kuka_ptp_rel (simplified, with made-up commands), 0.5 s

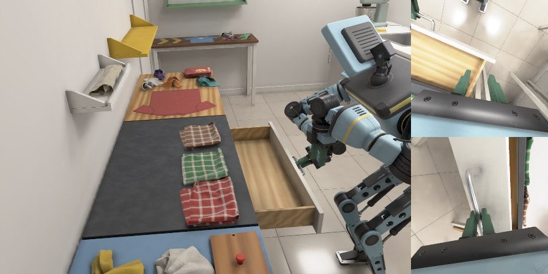R joints 94 23 -113 130 -10 -111 18, 420 -76 716, 87 -2 -48, 48 1 87, 12. L joints 132 52 -78 112 -77 105 72, 468 249 955, 0 0 -100, -18 98 0, 40. Torso joints 304. Base. Camera 920 1246 1600, -4 -88 -46, -100 7 -4

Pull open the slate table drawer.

R: PTP_REL {A1 -1.11, A2 -0.61, A3 -0.71, A4 1.19, A5 -1.26, A6 -2.20, A7 0.01}
R: GRIP(0.3)
